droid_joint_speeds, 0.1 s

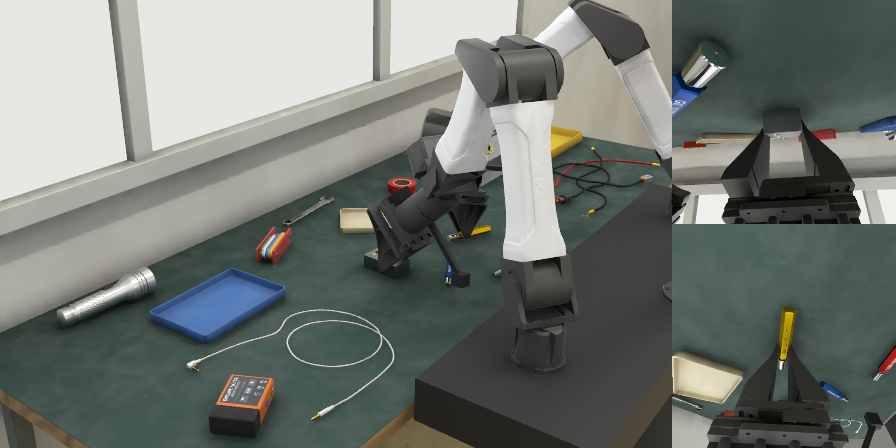R joints 32 31 102 34 81 -34, 394 -89 13, 10 24 -97, -92 40 0, 14. L joints 34 19 134 -16 111 21, 422 114 17, 73 -6 -68, 8 100 0, 40. Camera -306 1168 649, 58 -71 -40, -78 -63 -1

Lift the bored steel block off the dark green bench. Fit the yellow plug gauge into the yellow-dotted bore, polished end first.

[0.00, 0.00, -0.01, 0.07, 0.00, 0.00, 0.95, 0.00, 0.00, 0.00, 0.00, 0.00, 0.00, 0.60]
